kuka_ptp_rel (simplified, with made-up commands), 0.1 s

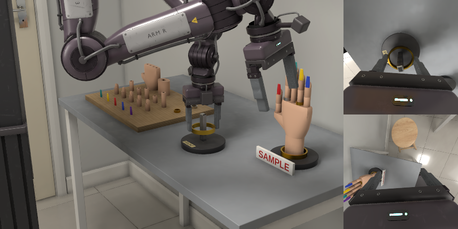R joints -3 2 17 114 13 -97 30, 449 -367 1024, 23 -8 -97, -85 -51 -16, 110. L joints 58 8 -107 59 -56 -17 45, 437 33 812, 0 0 -100, 99 -10 0, 71. Torso joints 915. Base. Camera -64 -1261 1346, 28 90 -34, 95 -31 -2

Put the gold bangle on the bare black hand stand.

L: PTP_REL {A1 -0.77, A2 -0.86, A3 -0.29, A4 -1.95, A5 0.80, A6 0.41, A7 -0.84}
L: GRIP(60.9)
